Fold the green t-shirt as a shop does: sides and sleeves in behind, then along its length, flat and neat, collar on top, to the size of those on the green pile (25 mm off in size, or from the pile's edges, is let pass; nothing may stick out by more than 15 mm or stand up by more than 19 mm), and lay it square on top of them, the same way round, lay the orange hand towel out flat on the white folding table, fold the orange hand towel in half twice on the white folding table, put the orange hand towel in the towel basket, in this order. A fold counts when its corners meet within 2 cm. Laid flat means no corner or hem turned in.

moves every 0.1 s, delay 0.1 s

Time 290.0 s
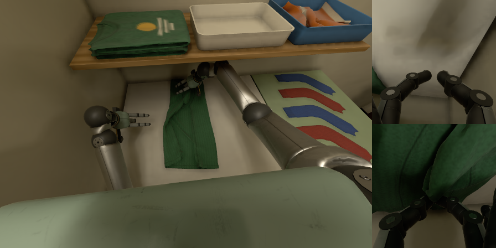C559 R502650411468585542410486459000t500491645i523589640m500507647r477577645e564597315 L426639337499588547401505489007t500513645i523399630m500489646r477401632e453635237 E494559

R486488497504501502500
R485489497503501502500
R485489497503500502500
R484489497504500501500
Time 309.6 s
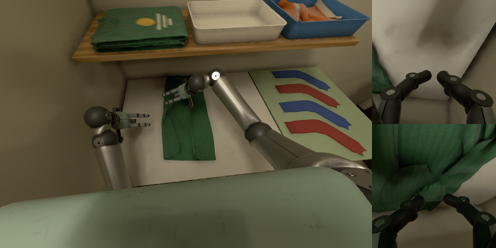C559 R492643386466581547411488456026t500478645i523603629m500521647r477602629e569610304 L426640337499588547401505489007t500513645i523399630m500489646r477401632e451635235 E494559

B443493499
L500499499 B438492499
B435492499
B433492499
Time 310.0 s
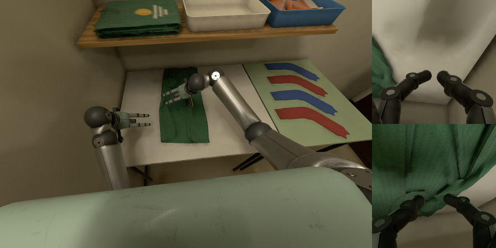C559 R492643386466581547411488456026t500478645i523603629m500521647r477602629e568610307 L426640337499588547401505489007t500513645i523399630m500489646r477401632e450635239 E494559

B431492499
B434492499
B436492499
B439493500
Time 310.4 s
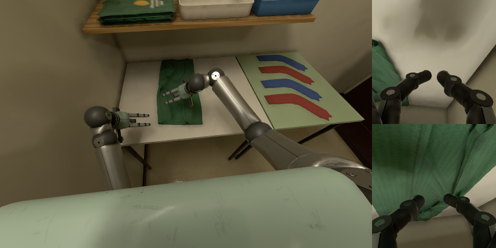C559 R491643386466581547411488456026t500478645i523603629m500521647r477602629e569610305 L426640338499588547401505489007t500513645i523399630m500489646r477401632e451635237 E494559

B444494500
B450494499
B457495499
B466496499
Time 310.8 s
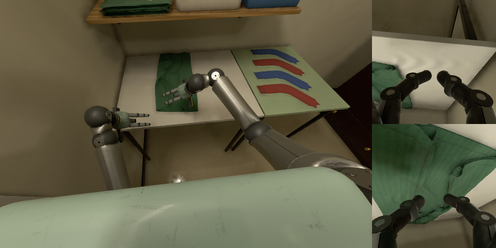C559 R491643387466581547411488456026t500478645i523603629m500521647r477602629e569610305 L426640338499588547401505489007t500513645i523399630m500489646r477401632e451635237 E494559

B476497500
B485498500
hold
hold
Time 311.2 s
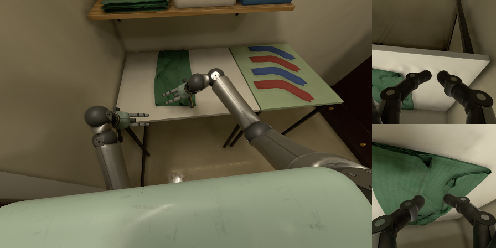C559 R491643387466581547411488456026t500478645i523603629m500521647r477602629e568610305 L426640338499588547401505489007t500513645i523399630m500489646r477401632e451635237 E494559

R499500500m500499500 B500500500
R494500500499501500500t500501500
R489500500t500506498i500498502m500491497r500498502
R485502502499502499500t500502500i500500501m500499500r500501500
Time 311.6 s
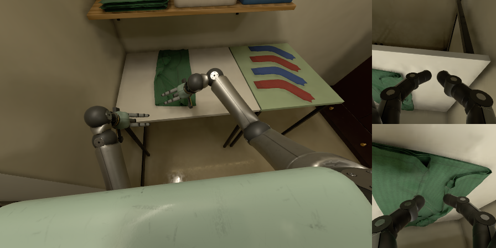C559 R490644387466582546411487457025t500478645i523603629m500520647r477602629e568610305 L426640337499588547401505489007t500513645i523399630m500489646r477401632e451635236 E494559

R484505504498502499500t500504499i500499501m500494499r500500501
R483504505498502500500t500509497i500496503m500487496r500495504
R483504505498502499500t500500501i500500499m500501501r500499500
R481504505497503499500t500498501i500504497r500501499
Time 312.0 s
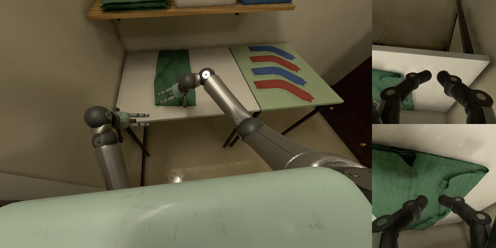C559 R483646389468584545409487460009t500484643i523598633m500511644r477600632e562608307 L426640337499588547401505489007t500513645i523399630m500489646r477401632e451635236 E494559

R480504505497503499500i500507494
R481504505498503500500i500504496
R481504504498502500500
R483504504498502499500
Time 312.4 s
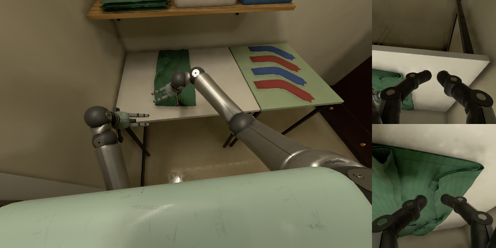C559 R473649392471586542408486464019t500481645i523602629m500517647r477602629e551604311 L426640337499588547401505489007t500513645i523399630m500489646r477401632e451635236 E494559

R485503504498502499500
R485503504498502500500
R487502503499502500500
R493501501
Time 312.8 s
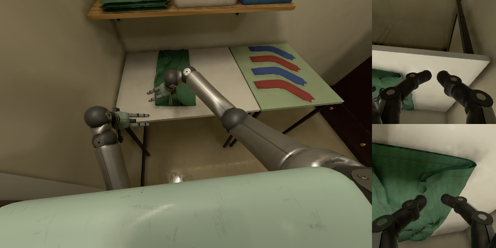C559 R467651394473587540406486468019t500481645i523602629m500518647r477602629e544600313 L426640337499588547401505489007t500513645i523399630m500489646r477401632e451635236 E494559

hold
hold
hold
hold
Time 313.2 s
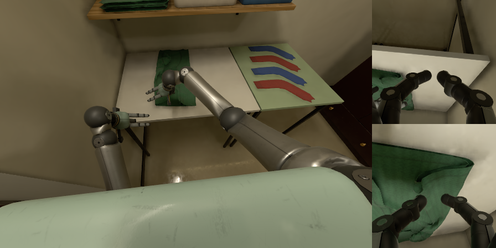C559 R466651394473587541406486468019t500481645i523602629m500518647r477602629e544599313 L426640337499588547401505489007t500513645i523399630m500489646r477401632e451635236 E494559

hold
R501499499
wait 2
R501499499
hold
R500501500
R499505501
R499508502
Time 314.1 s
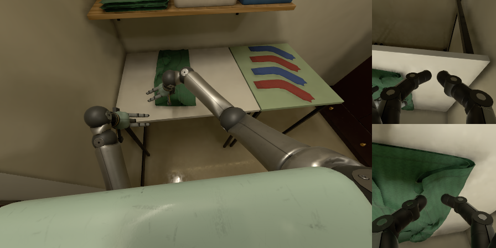C559 R466651394473587541406486468019t500481645i523602629m500518647r477602629e544599313 L426640337499588547401505489007t500513645i523399630m500489646r477401632e451635236 E494559

R498510502
R498510502
R497510502
R498509502
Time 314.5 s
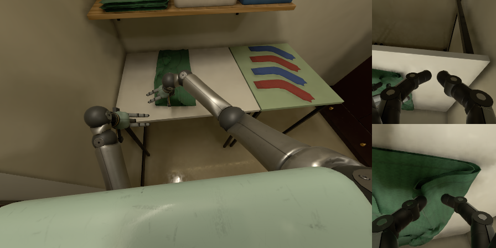C559 R465657396473588540406486468019t500481645i523602629m500518647r477602629e542599313 L426640337499588547401505489007t500513645i523399630m500489646r477401632e451635236 E494559

R498509502
R499506501
hold
hold
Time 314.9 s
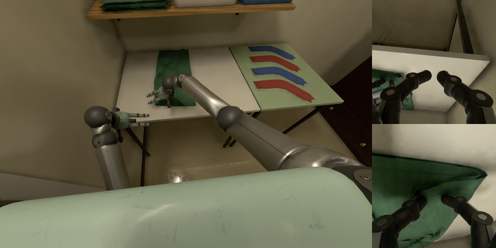C559 R464660397473587541406486468019t500481645i523602629m500518647r477602629e541598313 L426640337499588547401505489007t500513645i523399630m500489646r477401632e451635236 E494559

hold
Rt500501500m500498500
Rt500505500m500495500
hold
Rt500505500m500495500
Rt500505500m500495500
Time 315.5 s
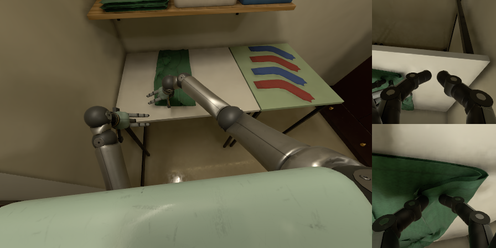C559 R464660397473587541406486468012t500484645i523602629m500514647r477602629e541598313 L426640337499588547401505489007t500513645i523399630m500489646r477401632e451635236 E494559

Rt500505500m500495500
Rt500505500m500495500
R500500500t500505500m500494500
Rt500505500m500494500
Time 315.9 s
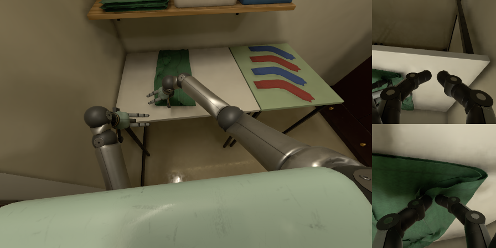C559 R464660397473587541406486468002t500489645i523602629m500508647r477602629e541598313 L426640337499588547401505489007t500513645i523399630m500489646r477401632e451635236 E494559

Rt500505500m500494500
R500500499t500505500m500494499
Rt500506500
Rt500504499m500497498
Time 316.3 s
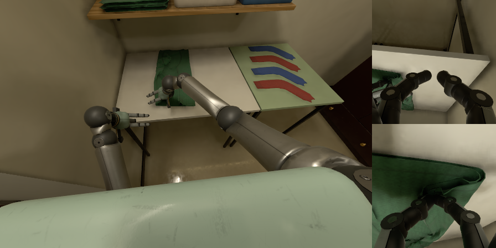C559 R464660397473587541406486468000t500492646i523602629m500505648r477602629e541598313 L426640337499588547401505489007t500513645i523399630m500489646r477401632e451635236 E494559

R501500500t500514493i500498502m500478488r500498502
Rt500525484i500496504m500461472r500494505
Rt500533476i500494505m500451458
Ri500494505r500494505
